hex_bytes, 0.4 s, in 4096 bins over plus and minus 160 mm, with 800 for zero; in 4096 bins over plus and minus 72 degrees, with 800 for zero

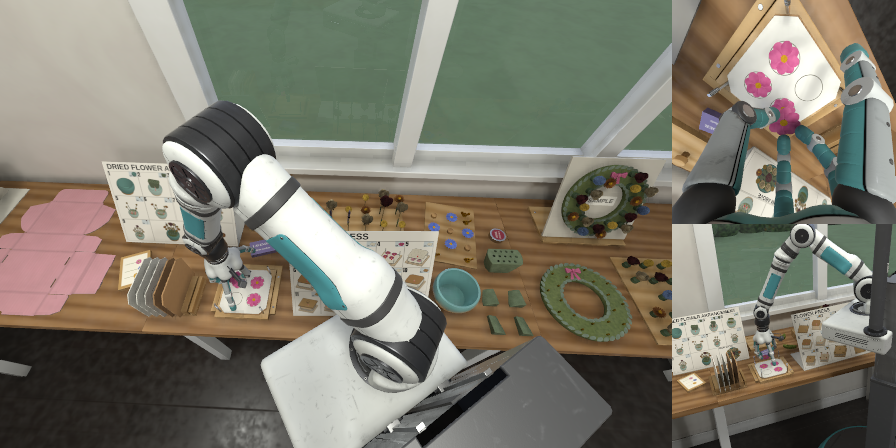R -314 839 393, 0 100 6, -99 -1 16, 28, tips 0 -22 147, 94 -30 143, 13 18 147, -13 18 147, -93 -30 143. Base. Camera 943, 0 82 58, 100 0 0

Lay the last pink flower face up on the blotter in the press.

A348129EC81F84A8A1EB2800800800800800800800800800800800800800800800800800800
